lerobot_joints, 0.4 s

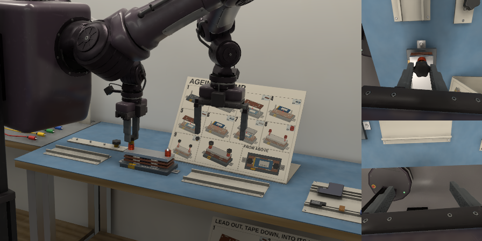R joints -31 127 28 122 -65 22 127, 410 -297 202, 0 0 -100, 31 -95 0, 110. L joints 105 21 -119 99 -65 10 85, 465 76 94, 0 0 -100, 99 14 0, 31. Torso joints 731. Base. Camera -566 -924 549, 76 59 -27, 62 -78 4
{"right_j1.pos": -30.9, "right_j2.pos": 127.4, "right_j3.pos": 27.9, "right_j4.pos": 121.6, "right_j5.pos": -65.1, "right_j6.pos": 21.6, "right_j7.pos": 127.2, "right_grip.pos": 100, "left_j1.pos": 104.7, "left_j2.pos": 20.9, "left_j3.pos": -119.0, "left_j4.pos": 99.0, "left_j5.pos": -64.5, "left_j6.pos": 9.7, "left_j7.pos": 84.8, "left_grip.pos": 28, "t1.pos": 731.2, "forward.pos": 0.0, "left.pos": 0.0, "turn_left.pos": 0.0}

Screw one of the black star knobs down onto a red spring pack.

{"right_j1.pos": -31.1, "right_j2.pos": 127.4, "right_j3.pos": 27.9, "right_j4.pos": 121.5, "right_j5.pos": -65.0, "right_j6.pos": 21.6, "right_j7.pos": 127.2, "right_grip.pos": 100, "left_j1.pos": 110.9, "left_j2.pos": 17.3, "left_j3.pos": -127.4, "left_j4.pos": 100.4, "left_j5.pos": -56.3, "left_j6.pos": 14.1, "left_j7.pos": 34.3, "left_grip.pos": 21, "t1.pos": 731.9, "forward.pos": 0.2, "left.pos": 0.3, "turn_left.pos": 0.0}
